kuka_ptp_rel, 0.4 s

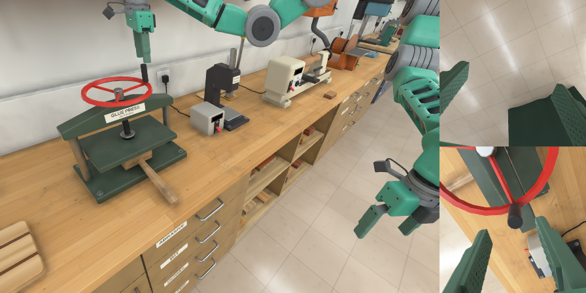R joints 99 -43 78 78 120 149 -98, -55 -607 1264, 2 -1 -100, -88 -48 -1, 53. L joints -29 25 -3 70 143 112 172, 476 -26 1070, 0 0 -100, 0 100 0, 104. Torso joints 635. Base. Camera 711 -455 1499, -78 13 -61, 10 99 7

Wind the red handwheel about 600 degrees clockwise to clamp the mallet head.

R: PTP_REL {A1 0.07, A2 0.23, A3 -0.09, A4 -0.23, A5 0.18, A6 -0.25, A7 -0.33}
